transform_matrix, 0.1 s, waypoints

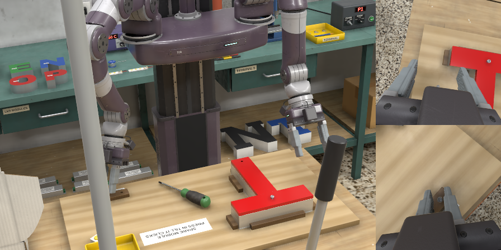R 306 -385 917, 39 -30 -87, -62 -79 0, 23. L 495 176 1023, 57 0 -82, 0 -100 0, 74. Base. Camera 1752 -547 1854, -85 25 -46, 30 95 -5
right matrix: 0.686 -0.616 0.387 0.306 -0.536 -0.788 -0.303 -0.385 0.492 0.001 -0.871 0.917; gripper: 0.023
left matrix: 0.824 -0.003 0.566 0.495 -0.004 -1.000 0.001 0.176 0.566 -0.004 -0.824 1.023; gripper: 0.074
base: 0.000 0.000 0.000

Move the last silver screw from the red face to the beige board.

right matrix: 0.692 -0.605 0.395 0.314 -0.529 -0.796 -0.294 -0.370 0.492 -0.005 -0.871 0.947
left matrix: 0.825 -0.003 0.566 0.495 -0.004 -1.000 0.000 0.177 0.566 -0.003 -0.825 1.023
base: 0.000 0.000 -0.001
